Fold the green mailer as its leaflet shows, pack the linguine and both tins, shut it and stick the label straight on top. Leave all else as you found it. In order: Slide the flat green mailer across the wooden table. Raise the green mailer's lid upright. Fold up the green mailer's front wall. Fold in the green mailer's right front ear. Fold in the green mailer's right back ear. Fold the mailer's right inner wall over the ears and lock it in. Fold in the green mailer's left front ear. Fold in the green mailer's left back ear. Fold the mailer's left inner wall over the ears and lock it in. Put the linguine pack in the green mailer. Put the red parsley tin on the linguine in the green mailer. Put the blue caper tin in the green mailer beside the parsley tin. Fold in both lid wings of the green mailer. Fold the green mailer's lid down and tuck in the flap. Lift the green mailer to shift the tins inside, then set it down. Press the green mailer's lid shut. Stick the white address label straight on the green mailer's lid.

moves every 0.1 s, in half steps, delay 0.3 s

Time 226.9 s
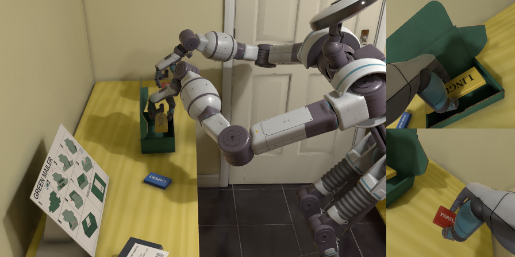C532 R465745754500600500400500493031t521522653i522591655m509556579e595724792 L462750677500600500600500507030t521475653i522406655m508445579e537720576

L487552498e506516502
L491548499e507518500
L494546498e509520501
L496540499e509518501
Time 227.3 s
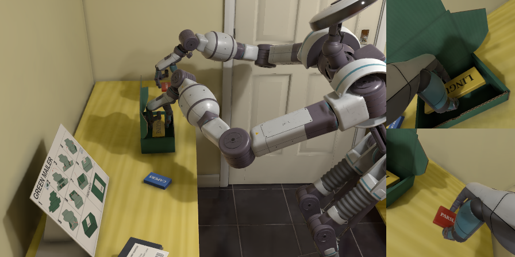C532 R465745754500600500400500493031t521522653i522591655m509556578e595724792 L459759677501600500600499508030t521475653i522406655m508445579e539723578

L497532500t502486498m500499499e507514500
L497524500e504510501
L500512500
hold
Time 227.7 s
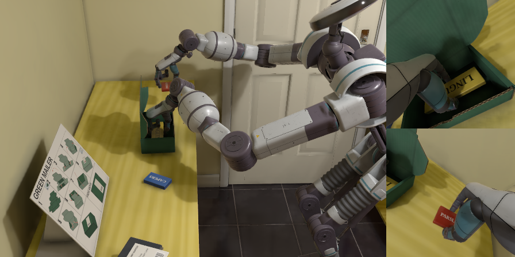C532 R465745754500600500400500493031t521522653i522591655m509556578e595724792 L458768677501600500600499508030t521475653i522406655m508445579e540727578

R500500500
hold
L500506500t501489499i501510499
Lt500496500i500504500
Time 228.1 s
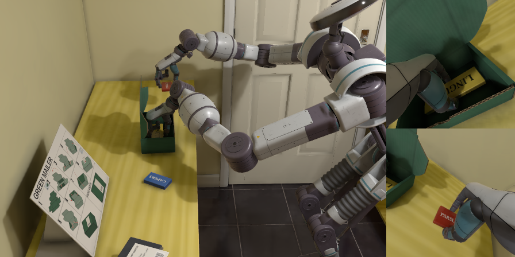C532 R465745754500600500400500493031t521522653i522591655m509556578e595724792 L458769677500600500600500508030t522476653i522407655m508444578e541728578

Lt500501500i500499500
hold
Lt500501500i500499500
Lt500501500i500499500
Lt500503500i500497500
Lt500508500i500492500m500501504
Lt500513500i500487500m500502509
Lt500517499i500482500m500501510
Lt499518499i500481499m500501509
Lt499510500i500485499m500500506
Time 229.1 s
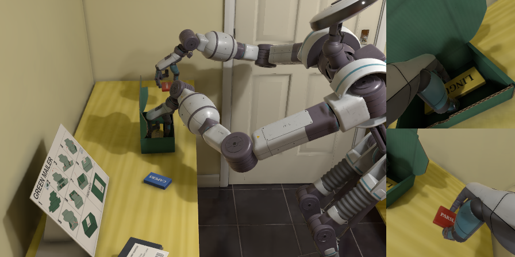C532 R465745754500600500400500493031t521522653i522591655m509556578e595724792 L458769677500600500600500508038t522481653i522402654m508445580e541728578

Lt499507500m500500504
Lt500502500i500498500
Lt500498500i500503500
Lt500492500i500510501m500500498
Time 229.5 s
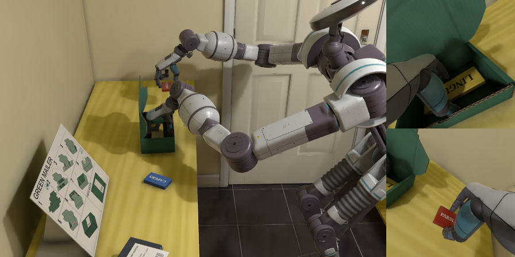C532 R465745754500600500400500493031t521522653i522591655m509556578e595724792 L458769677500600500600500508060t521496653i521385654m508446591e541728578

Lt501486500i501515501m500500496
Lt501485500i501516501
Li501513500m500500496
Lt499499500i500506500m500500496
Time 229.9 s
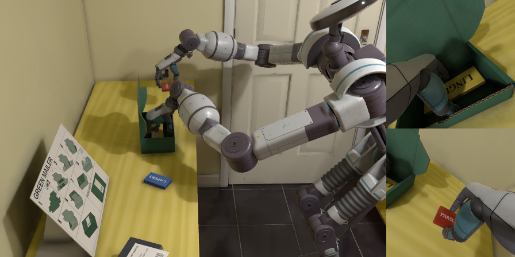C532 R465745754500600500400500493031t521522653i522591655m509556578e595724792 L458769677500600500600500508052t522490653i521390655m508446590e541728578

Lt499505500i500500499m500500496
Lt499507500i500497500m500500496
Rt502515498 L501498498t500507500i500495500m500500497
L503458500t500506500i500494500m500500499
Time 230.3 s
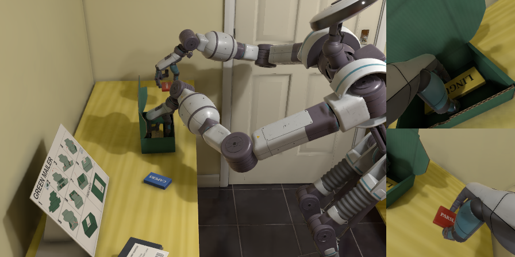C532 R465745754500600500400500493031t521522653i522591655m509556578e595724792 L458769677500600500600500508040t522483653i522399655m508446585e541728578

L507412500t500501500i500499500m500501509e483460496
L520388502t500503500i500498500e480452493
L537396497t500505500i500496500m500499508e485460487
L546422469m500499503e495476462
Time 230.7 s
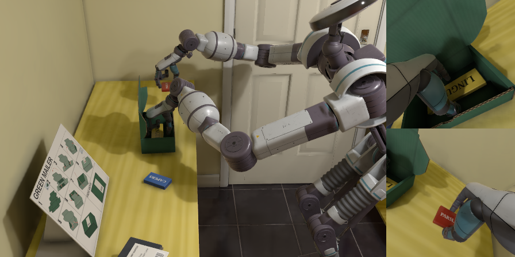C532 R465745754500600500400500493031t521522653i522591655m509556578e595724792 L458760677500600500600500508049t521490653i522394655m508446585e539724578

L545446436
L536476408
R500500493 L526496391e524510400
R501500471 L520504385e530508394
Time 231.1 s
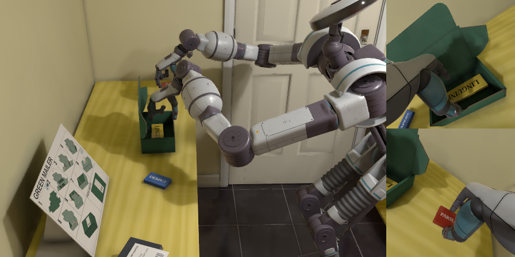C532 R465745754500600500400500493031t521522653i522591655m509556578e595724792 L468742669499600500600501508056t521494654i522390655m508446593e538718570

R502500445 L519506386e537508396
R503500429 L519506386e541508400
R503500429 L520506385e546506400
R503498429 L517504385500498500500e550504405
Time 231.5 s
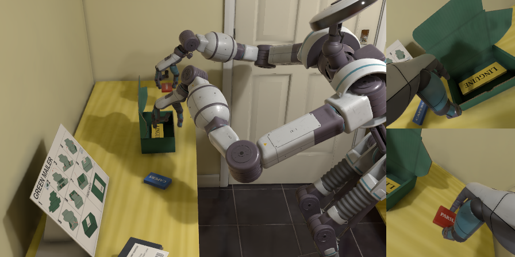C532 R466745746500600500400500493031t521522653i522591655m509556578e593725791 L472742645499600500600501508056t521494654i522390655m508446593e544721548

R504500432 L513506392502492501500e550504415
R503500429 L503502409504480501500e540504440
R503502429 L493506429506468502500e526508467
R502500431 L484504450507462505500e514510488
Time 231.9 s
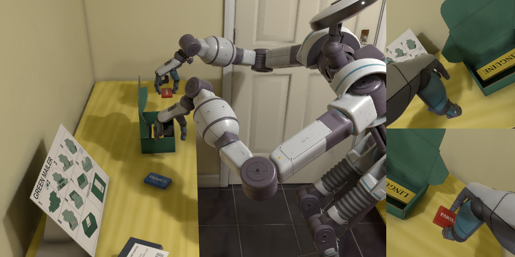C532 R466745733500600500400500493031t521522653i522591655m509556578e588729786 L475743624499600501599501510056t521494654i522390655m508446593e555722528

R504502432 L483504461508462506500e507512497
R502498431 L483504468508462506500
R503500429 L483504468508462506500
R503500429 L481502472508462506500
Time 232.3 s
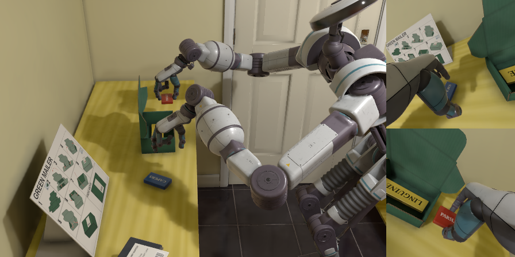C532 R467745718500600500400500493031t521522653i522591655m509556578e582733780 L473744612495600506594503535056t521494654i522390655m508446593e559724523

R502500431 L482504473507462505500
R504502432 L484504474505462506500
R500502434 L482504473505462506500e495508514
R493504444 L482506473508462506500e495508514
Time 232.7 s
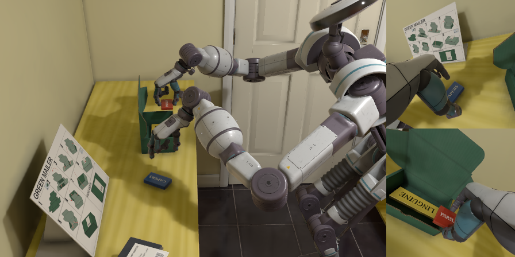C532 R468745701500600500400500493031t521522653i522591655m509556578e575737773 L468744605488599511578502563056t521494654i522390655m508446593e559728525

R482508460 L484512471508462506500
R476512478 L484530474507464505500
R474510492 L486546478507468505500
R483506500 L492556487502482504500
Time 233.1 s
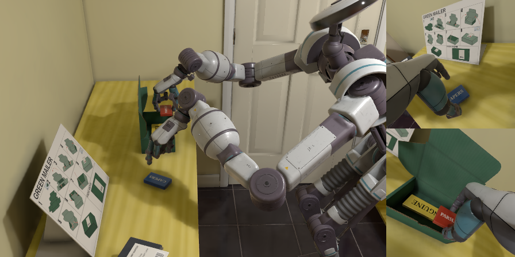C532 R466746691500600500400500493031t521522653i522591655m509556578e569739765 L465746600481597513560501580056t521494654i522390655m508446593e559730528

L499552494499494502500e512518501
L500532500
L500510500
hold
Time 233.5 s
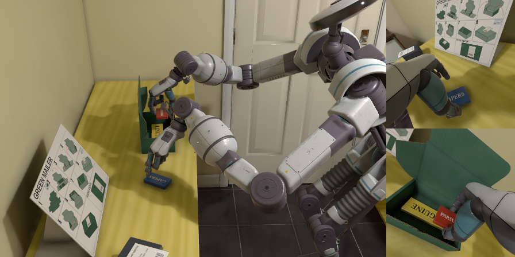C532 R463747690500600500400500493031t521522653i522591655m509556578e567740763 L463756596478597512548500588056t521494654i522390655m508446593e561736530

hold
R496514499 L501520498t500499500i500501500
R488526499 L503538495t500496500i500504500
R487536498 L503548495
R487534498 L500544497t500496500i500504500
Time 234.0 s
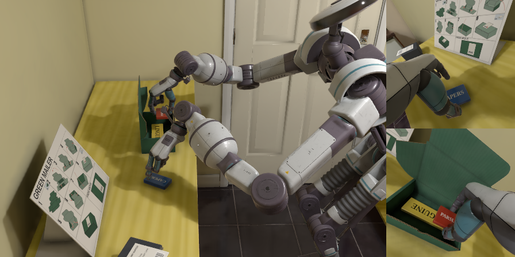C532 R463747690500600500400500493031t521522653i522591655m509556578e568740763 L463758596477597512548500588056t521494654i522390655m508446593e562737530

R488538499 L500538500t500496500i500504500
R492538501 L502528501i500504500e507506497
R494536501 L500514500t500497500i500504500
R494534501 Lt500496500i500505500
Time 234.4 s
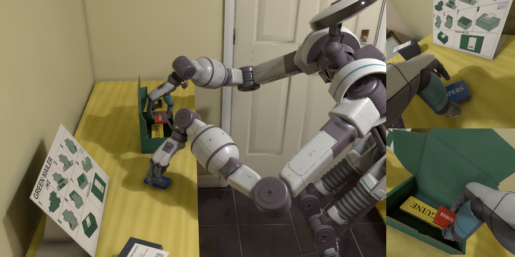C532 R460755690500600500400500493031t521522653i522591655m509556578e568743761 L463768596478597512548500588050t521490653i522394655m508446593e565741530

R496530499
R498524499 Li500505500
R498518499 Lt500496500i500505500
R498514499 L500504500t500495500
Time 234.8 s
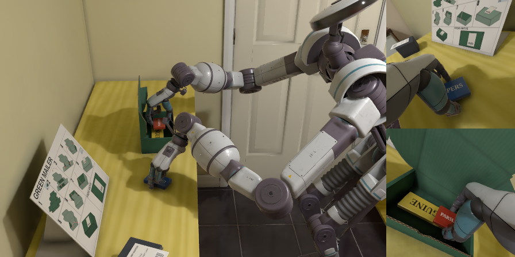C532 R459762690500600500400500493031t521522653i522591655m509556578e570745760 L463770596478597512548500588045t522488653i522400655m508446593e565741530

R498508499 Li500505500
Lt499495500i500505500
Lt499495500i500505500
Li500506500
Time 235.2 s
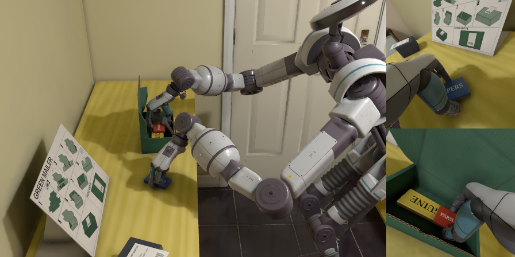C532 R458765690499600500400499493031t521522653i522591655m509556578e571746760 L463770596478597512548500588042t522487653i522404655m508446593e565741530

Lt499495500i500506500
Lt499495500i500506500
L497506500500500500500t500497499i501504499
Lt500491499i501509498m500500497
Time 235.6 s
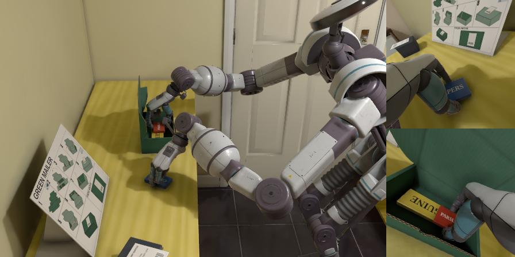C532 R458765690499600500400499493031t521522653i522591655m509556578e571746760 L463770596477597512548500588037t522484654i522409655m508446593e565741530

Lt501485498i502514497m500501496
L500504500t501484498
Rt500511499i502488498 L500500500t501483498i502514497m500500496
Rt500504500i501496500 L500476500m500500496
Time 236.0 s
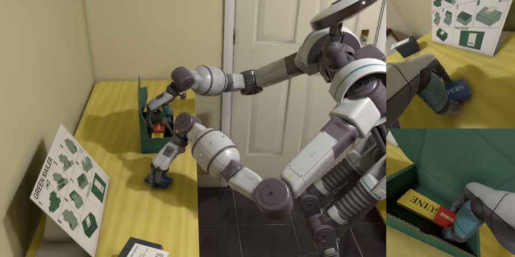C532 R458765690499600500400499493031t521522653i522591655m509556578e571746760 L463770596477597513548500588035t521484653i522411654m509446590e565741530

R500506500t500499500i500501500 L497446500m500500496
L498416503500502500500m500500496e477466498
Re499496504 L501404506500506500500e473458496
Rt500499500i499501500 L506412516500516500500m500500496e480460491
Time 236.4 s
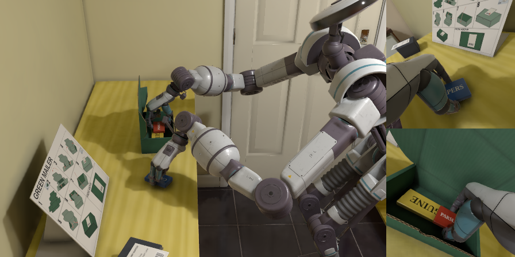C532 R458765690499600500400499493032t521521653i522591655m509556578e571746760 L463765596477597512547500588034t522483653i522411654m509446586e564739530

R500498500t500497500i499503500 L511436530500528500500
R500476500t500495500i499508500m500499504 L513462536500536500500m500499497
R500448500i500507500m500499507 L513480536500538500500
R504430501t500499500i500504500m500500507 L513492536501538498500
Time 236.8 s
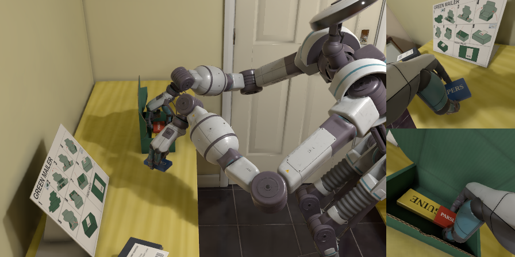C532 R458766690500600500400500493035t521519653i521593655m509556578e571746761 L465747599479597515557500582034t522483653i522411654m509446581e560732528

R513430502m500500508 L513496536501538498500m500499499
R524436504i500499500m500500507 L512500538500538500500e509494484
R531442507m500499506 L514500539502538501500e507492483
R532448525496500499500m500500504 L514500539503538500500e508496486
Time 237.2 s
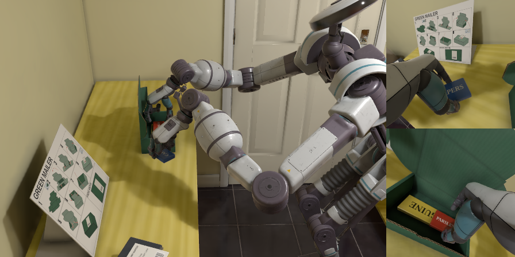C532 R460753690499600500400499493041t521516653i521600655m509555586e568742761 L468744607484597520578500563035t522483653i522411654m509445580e561731525

R524458542493500500500 L512500538503536500500e507498490
R515468559492500501500 L512500542502536501500
R506480568489500502500 L511500550500538500500
R501486572489502502500 L509500563501538498500
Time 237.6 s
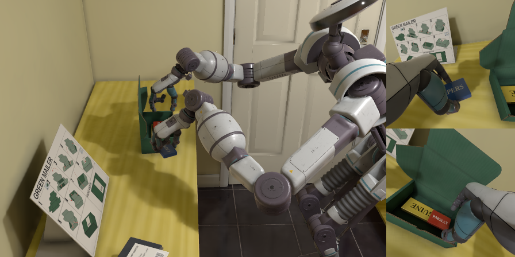C532 R466741696499600497400498493040t521517653i521599655m509554593e570738767 L471744617491597524593500536035t522483653i522411654m509444579e562729522

R498486572488502504500 L506498578503534500500
R499488570488500504500 L502502592503524500500e468500549
R499488570488500504500 L496502603500514500500e458498566
R499486570489500502500 L492498609e454502583
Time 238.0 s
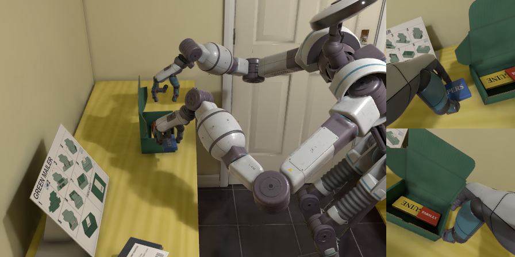C532 R466738709497599490400496494040t521517653i521599655m509554593e579736776 L473744629497597525599500513035t522483653i522411654m509444579e560730526

R500488569489500502500 L488500607e456502587
R499488560490502503500e534484531 L483502603t502484499e461500587
R499490553492502504500 L479504593e467496582
R499492543493500503500 L472508561
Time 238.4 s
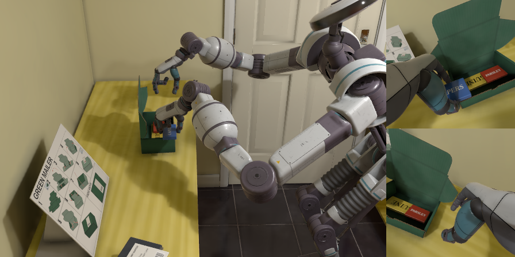C532 R466735723495598481400494494040t521517653i521599655m509554593e587733783 L471745652499597525600500507035t522483653i522411654m509444579e551729542

R501496533494500501500 L464514526
R500496514 L475512504
R499498504 L490504498
R500500500500500500500 L500498497502500501500
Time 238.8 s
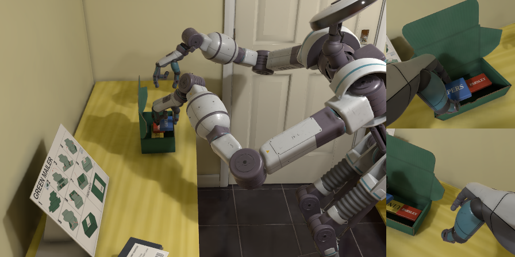C532 R466733733493597476400492495040t521517653i521599655m509554593e592731787 L465747666499597525600499507035t522483653i522411655m509444579e545729556

hold
L502500501
hold
hold
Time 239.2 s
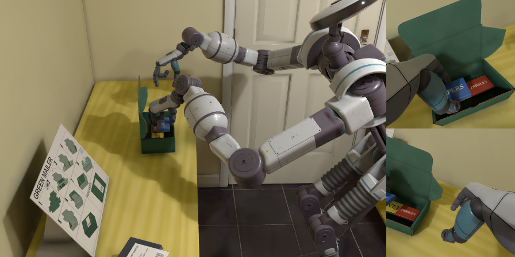C532 R466733733493597476400492495040t521517653i521599655m509554593e593730788 L464747665498597526600500507035t522483653i522411655m509444579e545729556

L500500500
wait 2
L491520499
L484542498500498500500
L482554497
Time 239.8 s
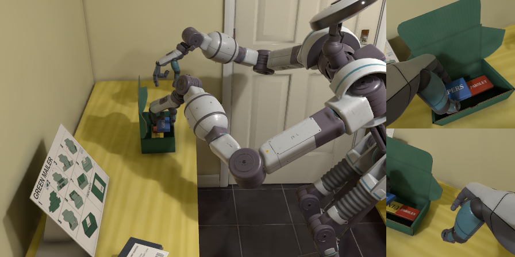C532 R466733733493597476400492495040t521517653i521599655m509554593e593730788 L464747666498597526600500507035t522483653i522411655m509444579e546729556

R500500500 L483552496e507516500
L490550498e508514499
L494546498e510516500
L497536500e509516501
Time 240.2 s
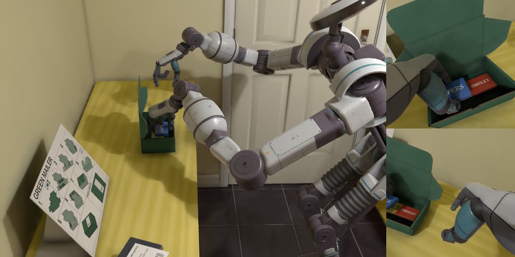C532 R466733733493597476400492495040t521517653i521599655m509554593e592730788 L461756665498597526600500508035t522483653i522411655m509444579e547733557

L497528500e506512502
L497514500
hold
L500510500
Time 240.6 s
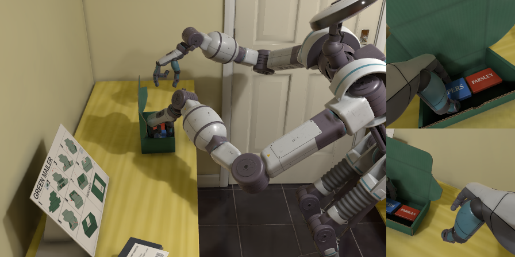C532 R466733733493597476400492495040t521517653i521599655m509554593e593730788 L460765665498597526600500508035t522483653i522412654m509444579e549736557

hold
Lt501488499i501510499
Lt500496500i500504500
Lt500501500i500499500
hold
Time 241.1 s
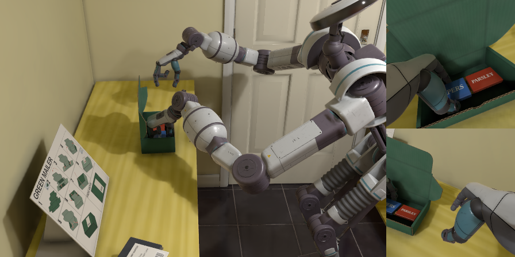C532 R466733733493597476400492495040t521517653i521599655m509554593e593730788 L460765665497597526600500508036t522484654i522411655m509444579e549736557

Lt500501500i500499500
Li500498500
Lt500502500i499496500
Lt500505499i499488500m500501504
Lt499505500i499484501m500501508
Lt499503500i499482501m500502509
Lt499501500i500492500m500500508
Lt499499500i500501500m500500506
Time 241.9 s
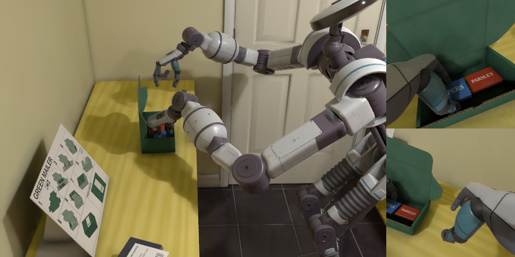C532 R466733733493597476400492495040t521517653i521599655m509554593e593730788 L460765665497597526600501508041t522488653i522408654m509445581e549736557

Lt500497500i500504500
Lt500497500i500504500m500500503
Lt500497500i500502500
Lt500497500
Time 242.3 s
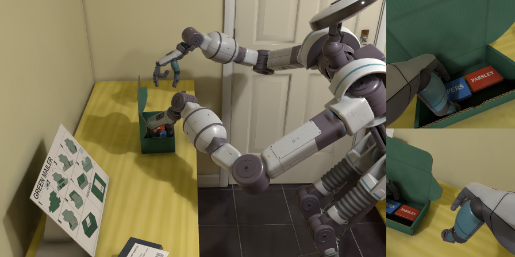C532 R466733733493597476400492495040t521517653i521599655m509554593e593730788 L460766665498597526600500508048t521489653i521396655m509446591e549736557

Lt500498500
hold
hold
hold
L500494500
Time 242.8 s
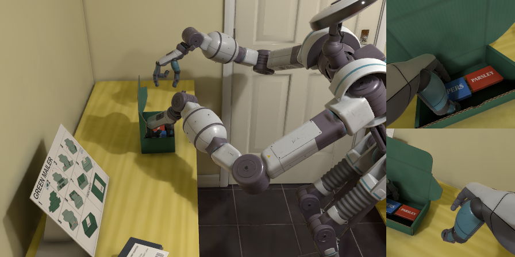C532 R466733733493597476400492495040t521517653i521599655m509554593e593730788 L460766665498597526600500508044t521486653i521398655m509446593e549736557

L500458500
L504420501
L522404501e480460493
L537410497e484464484
L541426473499498502500e497474466
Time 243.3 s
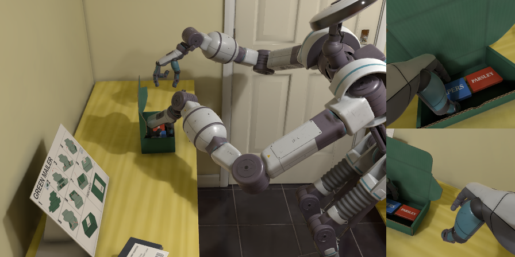C532 R466733733493597476400492495040t521517653i521599655m509554593e593730788 L460760665498597526600500508043t521486653i521398655m509446593e547733557

L538444443499498502500e510484448
L526460418498500503500e522490427
L519474403498500503500e530490416
L514482400498500503500
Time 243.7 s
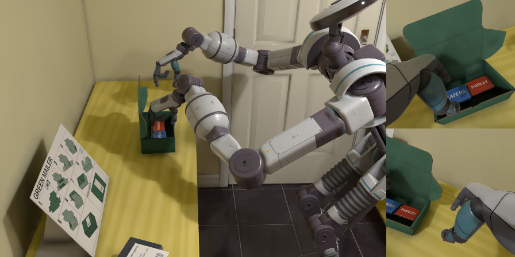C532 R466733733493597475400492495040t521517653i521599655m509554593e593730788 L467743662496597526600501509043t521486653i521398655m509446593e547728550

L513482402499500504500
L512484406499500504500
L512484413498500503500e539488427
L509486428e531484441
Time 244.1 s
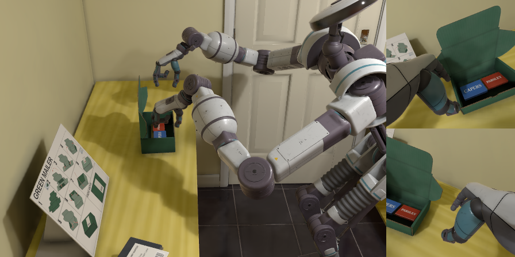C532 R466733733493597475400492495040t521517653i521599655m509554593e593730788 L471737642493597524599505509043t521486653i521398655m509446593e554726532

L506490446499500502500e526488457
L504494471
hold
hold
